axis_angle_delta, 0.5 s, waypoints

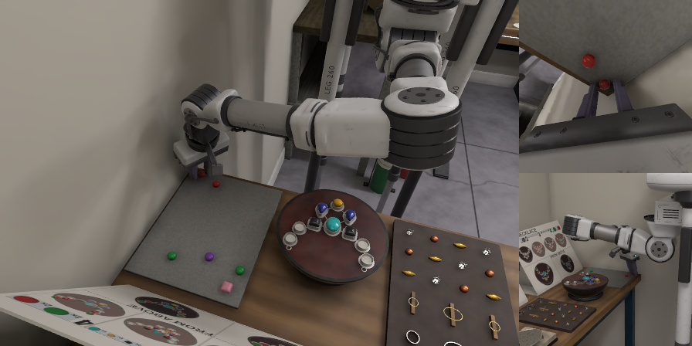R 495 -386 23, -16 -23 -96, 83 -56 0, 28. Camera 994 -75 590, -67 -22 -71, -32 95 1

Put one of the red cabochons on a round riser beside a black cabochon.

position: 0.0 0.1 0.0; rotation: -0.55 -0.81 -0.22 0.1; gripper: 1.4
